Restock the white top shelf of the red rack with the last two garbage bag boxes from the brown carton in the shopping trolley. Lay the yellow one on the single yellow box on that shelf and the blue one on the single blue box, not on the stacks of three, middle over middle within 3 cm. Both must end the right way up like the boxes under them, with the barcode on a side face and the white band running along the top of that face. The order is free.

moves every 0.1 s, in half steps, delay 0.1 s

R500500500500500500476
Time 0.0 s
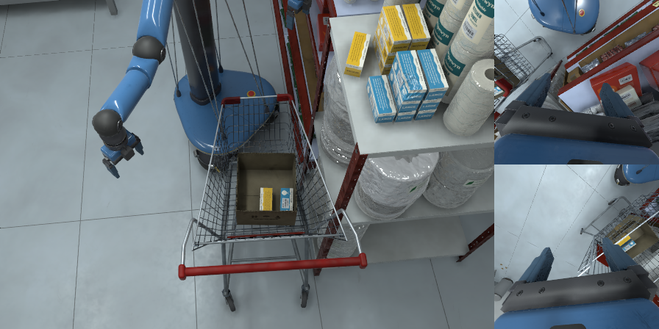C562 R395834433500600500564500577094e413792509 L538869613500600500564500577094e494834675

R524510504501486503500
R562528508502464505500
R586540509504450506500
R592542510504448506500
R592542510503448508500
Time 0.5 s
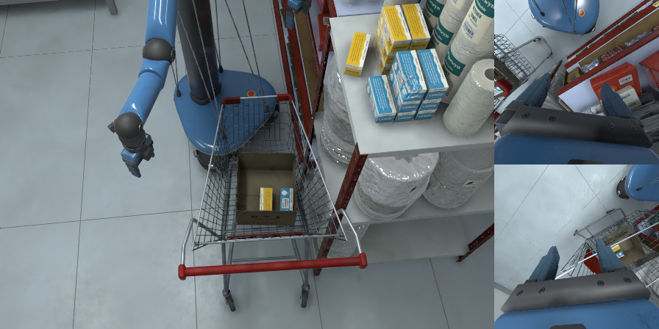C562 R409840435496600501540500592070e420797511 L538869613500600500564500577094e494834675

R587542510501448507500
R587540510501448507500
R587542510501448507500
R588542508499448506500
R588542508499448508500
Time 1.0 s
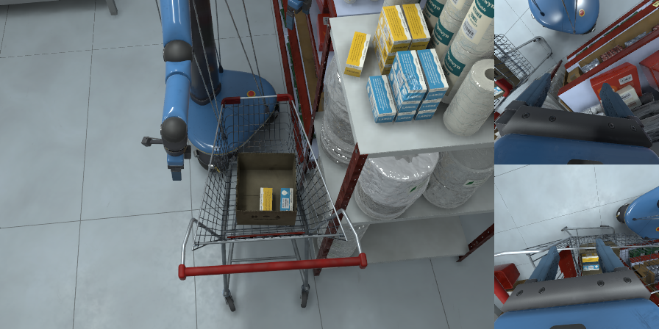C562 R434852438489599499491500600070e434805517 L538869613500600500564500577094e494834675

R591540507497448507500
R591540507497448507500
R591542507497448507500
R589540507496448505500
R591540507496448505500
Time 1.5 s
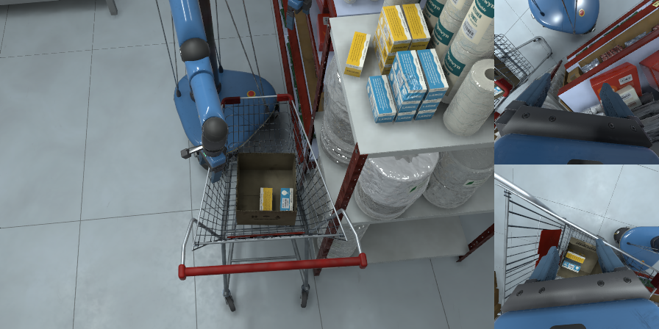C562 R459863440484598489444500583070e446809523 L539869613500600500564500577094e494834675

R591542507494448504500
R592542506494448504500
R593542506494448504500
R593540506492448503500
R593540508492448503500
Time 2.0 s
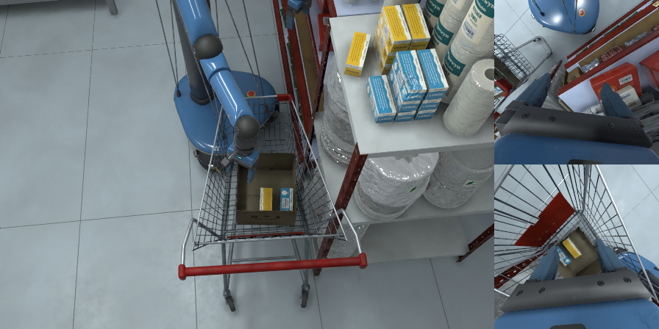C562 R484875442488597477411500545070e456810527 L538869613500600500564500577094e494834675

R593540506493448501500
R593540506491448500500
R568528504494462499500
R530512502
R506500501499496497500
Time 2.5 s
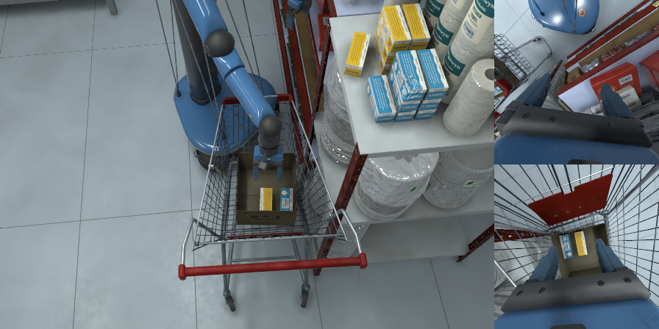C562 R506885444498595468400499505070e466805527 L539869613500600500564500577094e494834675

hold
hold
hold
R500502500 L500502500
R500510500e501506498 L500508500e500510500
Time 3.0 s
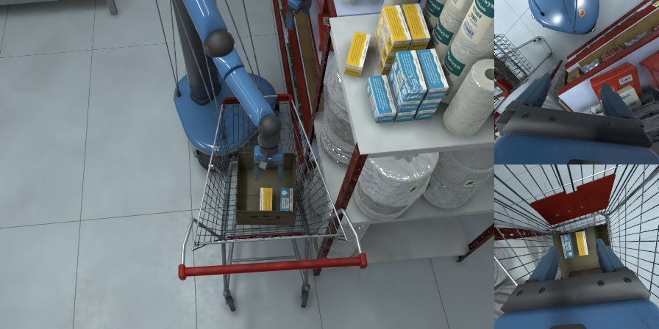C562 R506885444499595468400500504070e466805528 L538869613500600500564500577094e494834675

R500518500e501518498 L500518500e500520500
R498526499e500530500 L500526500e500530500
R498534499e500536500 L500534500e500536500
R500542500e503538499 L500542500e499540502
R500550500e504534495 L499550502e498540504
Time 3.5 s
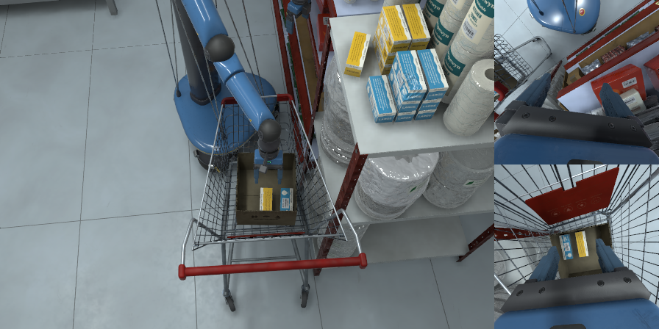C562 R506892444499595468400500504070e466811527 L538876613500600500564500577094e494840675

R500546500e504534495 L499548502e498540504
R500540500e503538499 L500540500e500540500
R500536500e502540501 L500538500e501540498
R500538500e503538499 L500538500e500540500
R500538500e500540500 L499538502e500540500
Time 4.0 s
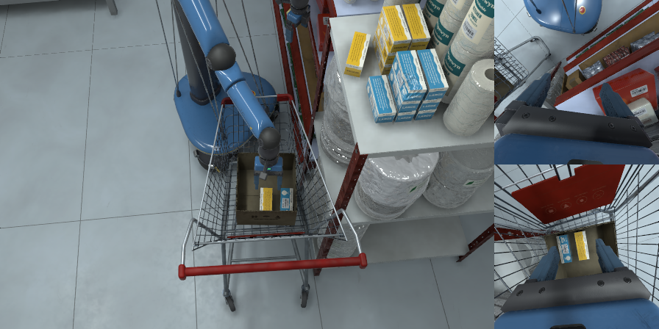C562 R506904444499595468400500504070e466821527 L538889613500600500564500577094e493851676

R500538500e500540500 L500538500e500540500
R500538500e500540500 L500538500e500540500
R500540500e503538499 L500540500e500540500
R500538500e502540501 L500540500e500540500
R500536500e500540500 L500538500e500540500
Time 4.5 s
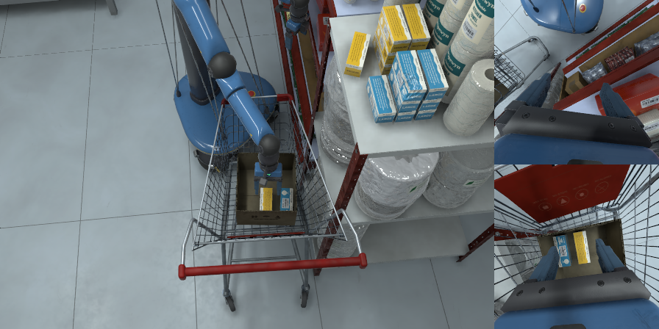C562 R506916444499595468400500504070e467832526 L539900613500600500564500577094e493862676

R500536500e500540500 L500536500e500540500
R500540500e503538499 L499538502e500540500
R500540500e500540500 L500538500e500540500
R500540500e500540500 L500540500e500540500
R499538502e499542502 L500538500e500540500
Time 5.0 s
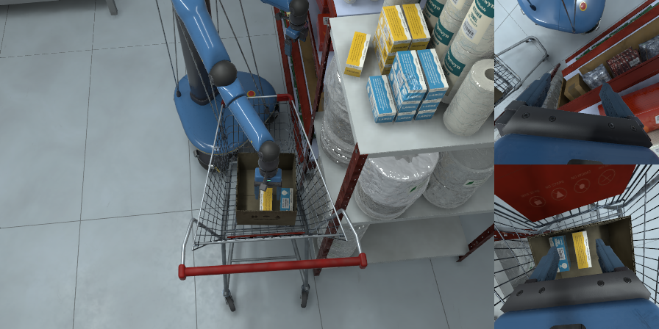C562 R506926444499595468400500504070e467843526 L539911613500600500564500577094e493873676

R500538500e500540500 L499538502e500540500
R500538500e500540500 L500538500e500540500
R500538500e500540500 L500538500e500540500
R500538500e500540500 L500540500e500540500
R500538500e500540500 L500540500e500540500
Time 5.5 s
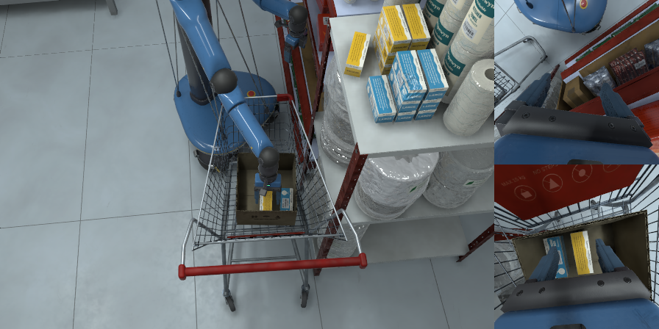C562 R506937444499595468400500504070e466854527 L539921613500600500564500577094e493883676

R500538500e500540500 L499540502e500540500
R499538502e500540500 L500538500e500540500
R499538502e500540500 L500536500e500538500
R500534500e499542502 L500532500e501540498
R500524500e498544505 L500524500e502538496
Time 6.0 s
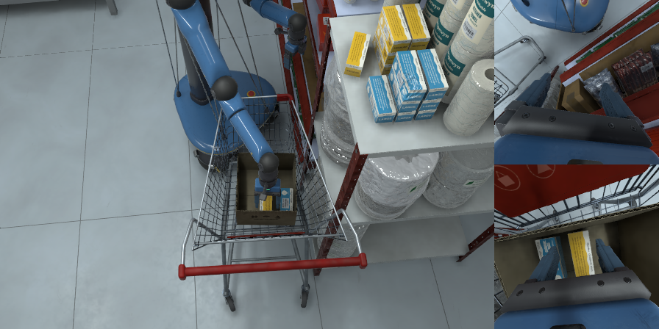C562 R506948444499595468400500504070e466865527 L539932613500600500564500577094e493894676

R500514500e498530504 L500514500e501524498
L500506500
hold
hold
hold
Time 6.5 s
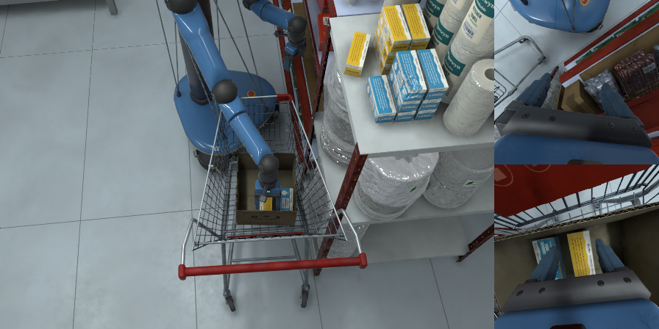C562 R506950444499595468400500504070e466871527 L539935613500600500564500577094e494900675

hold
R496534505488500501500
R492564508477500503500
R492570508472500503500
R497554503469500501500
R501544503469500501500
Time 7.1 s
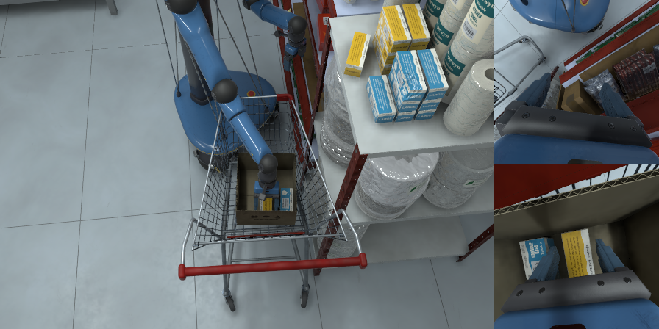C562 R505961445497590456400499505070e466874531 L539935613500600500564500577094e494900675

R501534503473500501500
R501518503485500500500
hold
hold
hold
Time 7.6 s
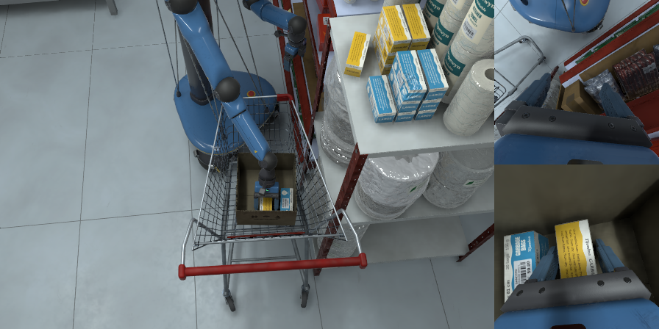C562 R505968445497580440400500505070e468874533 L539935613500600500564500577094e494900675

R500500500500500500495
hold
hold
hold
R500500500500500500495
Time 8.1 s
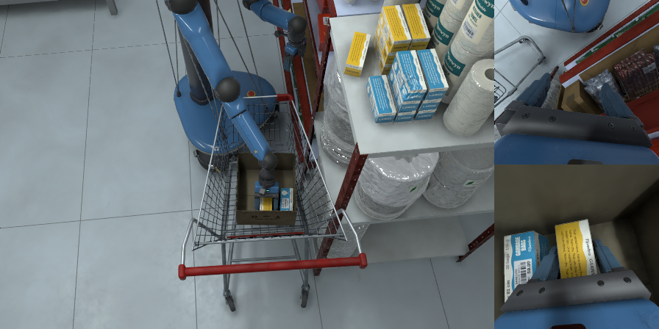C562 R505968445497580440400500505065e469874532 L539935613500600500564500577094e494900675

hold
R500498500500500500495
hold
R499500502500500500495
hold
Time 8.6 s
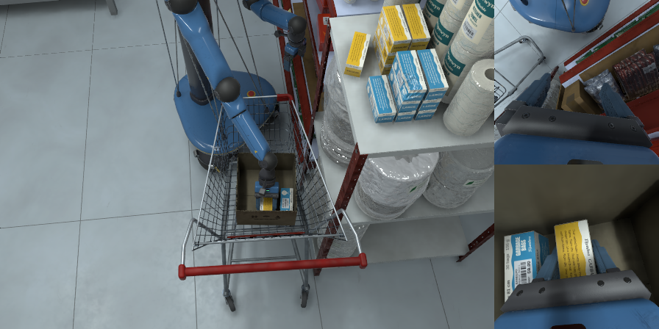C562 R505968445497580440400500505053e468874533 L539935613500600500564500577094e494900675

hold
hold
R500500500500500500495
hold
hold
hold
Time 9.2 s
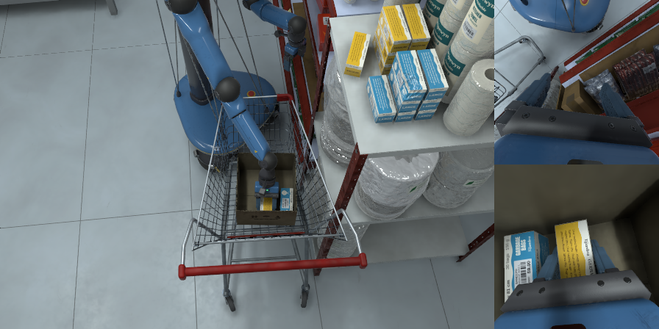C562 R505968445497580440400500505052e469874532 L539935613500600500564500577094e494900675

R500496500e496502505 L500494500
R500486500e496494505 L500486500e500488500
R500476500e497478501 L500478500e499476502
R500466500e500466500 L499470502e499466502
R499460502e495470507 L497462501e500462500
R499452502e489478515 L500454500e501460498
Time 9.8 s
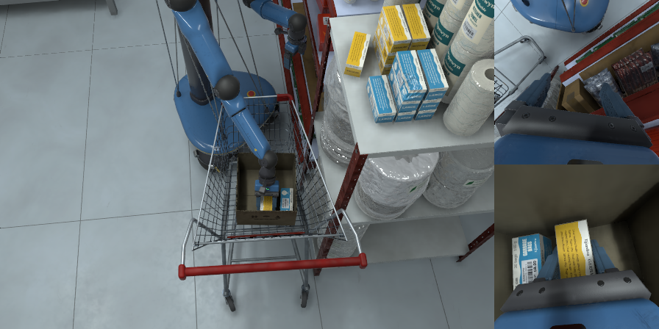C562 R505964445497580440400500505052e468870533 L539930613500600500564500577094e494895675

R499448502e486480518 L500448500e502460496
R500454500e495468507 L500454500e501460498
R500460500e498460499 L500460500e500460500
R500460500e500460500 L500462500e500460500
R500458500e497462501 L500460500e500460500
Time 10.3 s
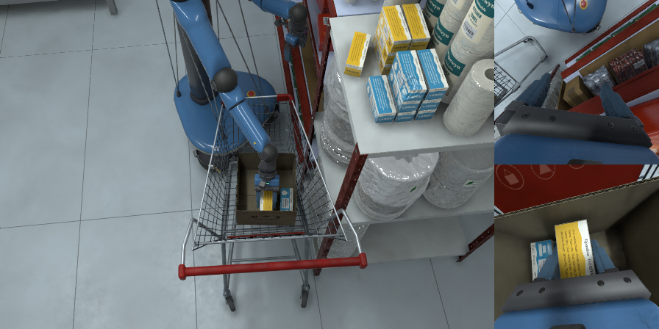C562 R505951445497580440400500505052e466862535 L538918613500600500564500577094e494884675

R500460500e500460500 L500462500e500460500
R498462499e501458498 L500462500e499460502
R500460500e497462501 L500460500e500460500
R500460500e497464501 L499460502e500460500
R499462502e500462500 L500462500e500460500
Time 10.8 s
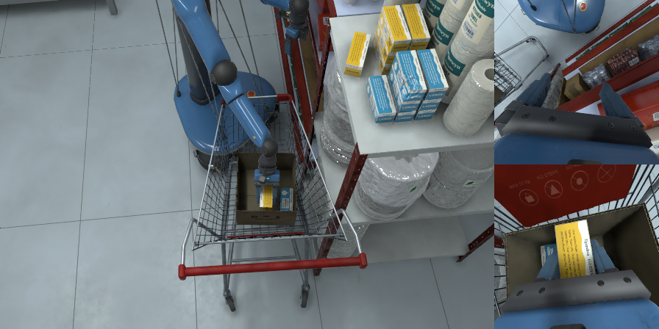C562 R505940445497580440400500505052e466851535 L539907613500600500564500577094e494874675

R500462500e501458498 L500462500e499460502
R500462500e501458498 L500462500e499460502
R500458500e499462502 L499460502e500460500
R500460500e499462502 L499462502e500460500
R500462500e500460500 L500462500e500460500
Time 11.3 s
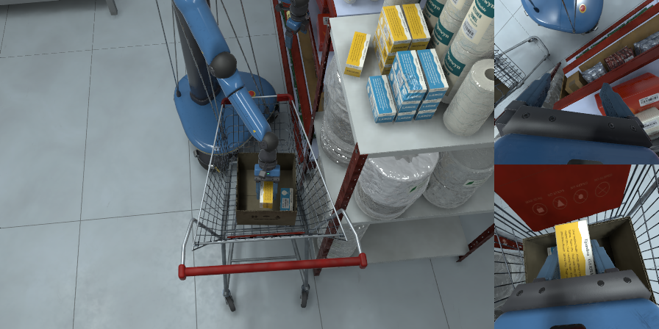C562 R505928445497580440400500505052e466838535 L539895614500600500564500577094e494861675

R500460500e499462502 L500462500e500460500
R500458500e499462502 L500460500e500460500
R499460502e499462502 L500460500e500460500
R499460502e499462502 L500458500e500460500
R500462500e501458498 L500460500e500460500
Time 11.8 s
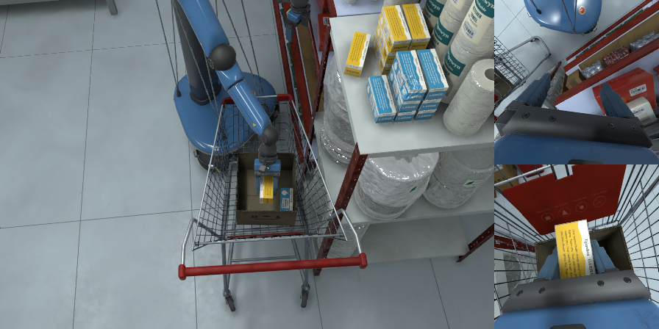C562 R505918445497580440400500505052e466828536 L539884613500600500564500577094e494850675

R500460500e500460500 L500460500e500460500
R500458500e500460500 L499462502e499460502
R499460502e500460500 L499462502e499460502
R500464500e502454495 L500464500e499460502
R500470500e511444485 L500470500e498460504
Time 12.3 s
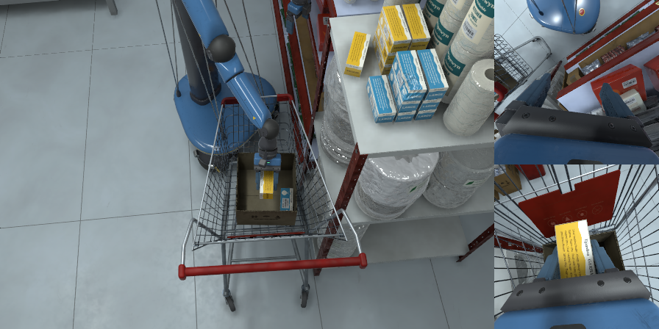C562 R505908445497580440400500505052e466819535 L539875614500600500564500577094e494841675

R500480500e511454485 L500480500e498470504
R502488501e506476492 L500490500e499486502
Re501496498
R501498498
hold
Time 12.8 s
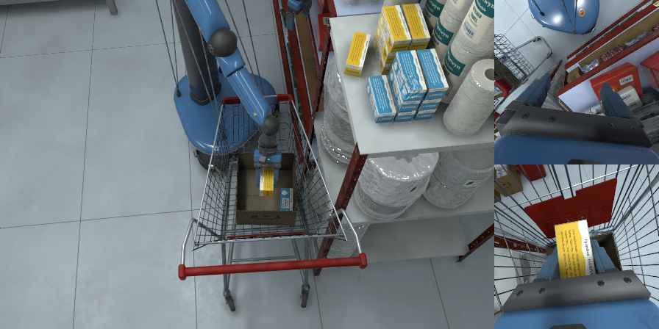C562 R505903445497580440400500505052e468810533 L539870613500600500564500577094e494835675

hold
R502494501
R505478502
R510460507
R511452509498500499500
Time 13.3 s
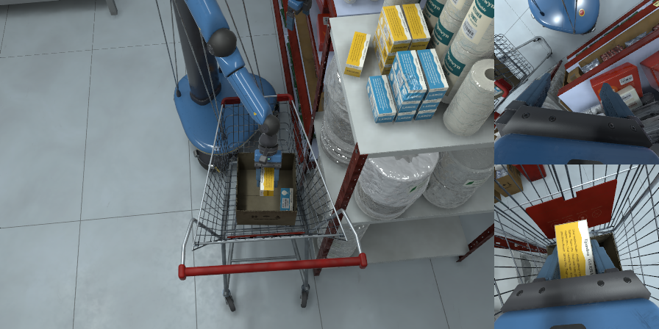C562 R505902445497580440400500505052e467812535 L539870613500600500564500577094e494835675

R512448512
R518432514
R524414515499502502500
R526404516497502501500
R525402518 L499500502
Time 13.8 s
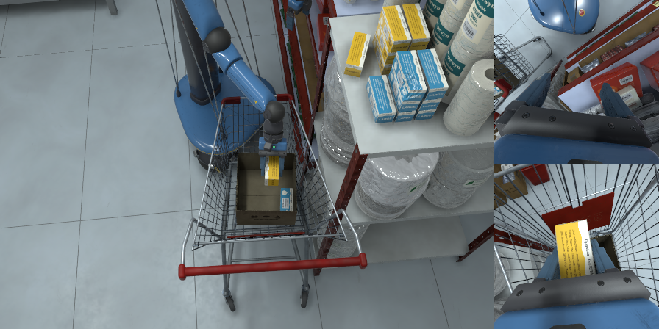C562 R510884449497579439400500505052e462820545 L539870613500600500564500577094e494835675

R525402518500502500500
R526400516
R526400516497502501500
R526402516
R528402517497502501500
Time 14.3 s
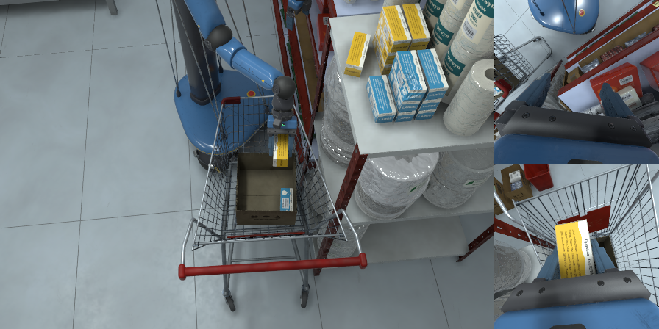C562 R517858454496578438400500506052e464821548 L538870614500600500564500577094e493835675

R527400514
R526400516500504500500
R526402516500504500500
R528402517497502501500
R526400516
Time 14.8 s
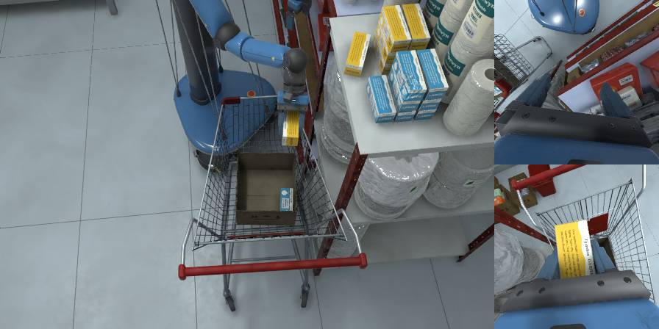C562 R524831459495578437400500508052e472816546 L539870614500600500564500577094e493835675

R526400516
R525402518498502499500
R525402518
R527402518497502501500
R527402518
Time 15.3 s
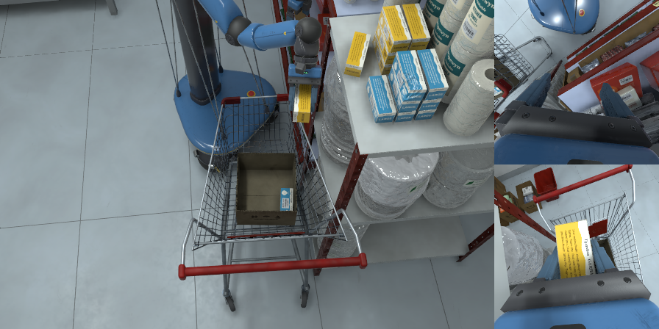C562 R531804464494577436400500509052e483806542 L539870614500600500564500577094e493835675

R532404521500502500500
R540410522500502500500
R550418526
R564438533
R579460539
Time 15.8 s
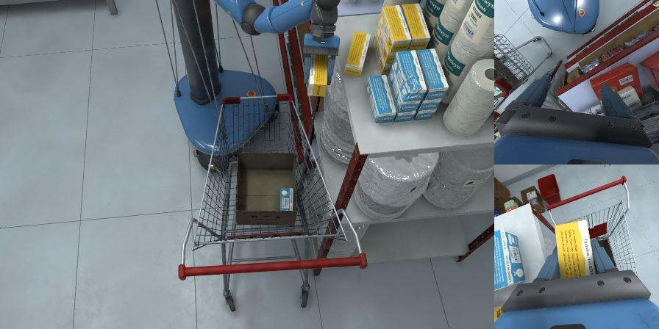C562 R541779470493576435401500511052e496789540 L538870614500600500564500577094e493835675

R578478537501500498500
R565484531
R538490519
hold
R498500499
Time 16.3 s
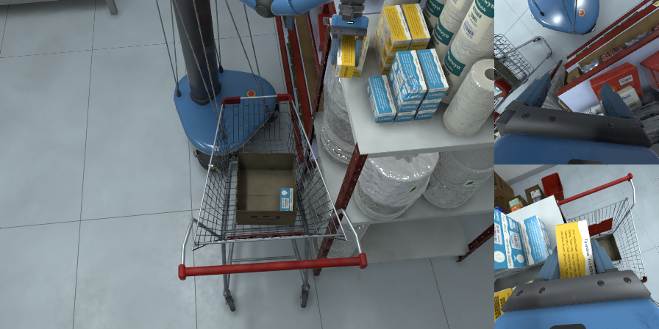C562 R559773478493576436401500511052e506777545 L539870614500600500564500577094e493835675

hold
R498500499502500501500
hold
R512502516
R536512547503502499500
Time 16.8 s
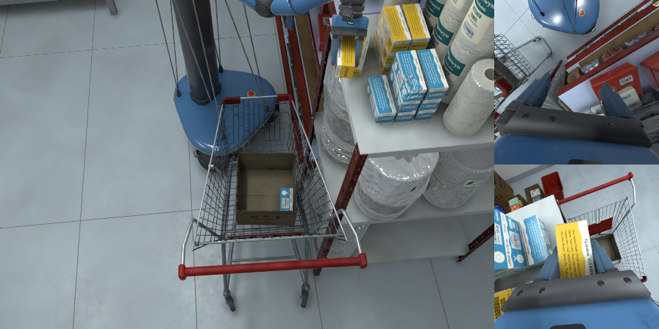C562 R558773478493577436401500511052e506776545 L538870613500600500564500577094e493835675

R551518567505504498500
R548518565507502499500
R536516551
R525518533503502499500
R516520518503502499500
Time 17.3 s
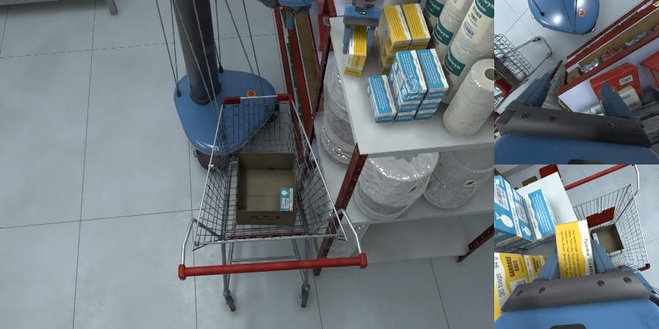C562 R569777492492579439401500513052e511774552 L539870614500600500564500577094e493835675

R508520506
R504514500
R502506501
hold
hold
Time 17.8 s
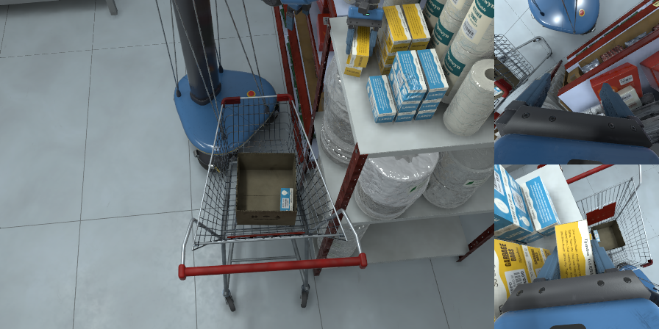C562 R572781495492580440401500514052e511774554 L538870613500600500564500577094e493835675

R500504500500500500518
hold
hold
hold
hold
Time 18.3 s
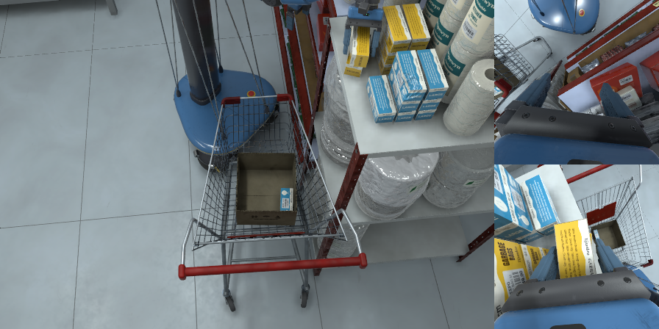C562 R572782495492580440401500513070e511774554 L539870614500600500564500577094e493835675

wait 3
R500498500
hold
R500482500497500501500
R500454500492500503500
R497426501486498502500
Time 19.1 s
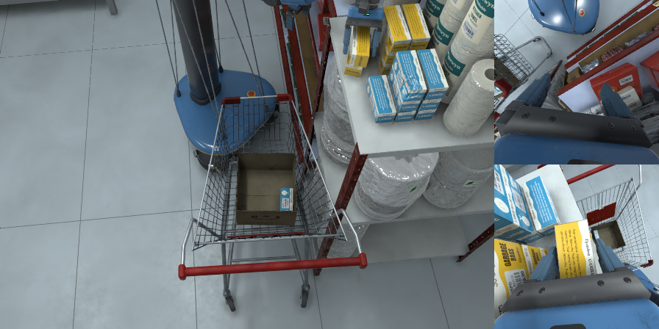C562 R572780495492579440401500514070e511774554 L539870614500600500564500577094e493835675

R496406500481500503500
R480410491481500503500
R449442473481500503500
R423478457484500502500
R411502450488500501500
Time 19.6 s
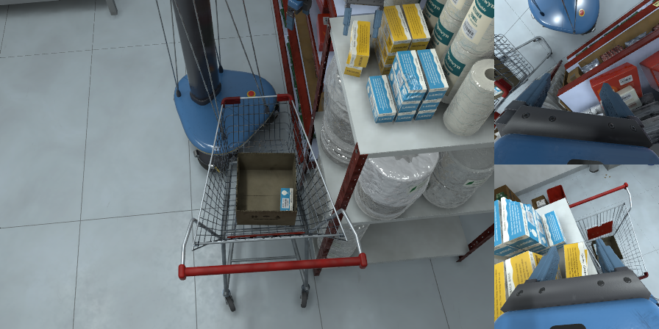C562 R567760492491569428401500513070e513770555 L539870614500600500564500577094e493835675

R405514447490502502500
R405518447490502502500
R412524452490500502500
R420538458
R435560465
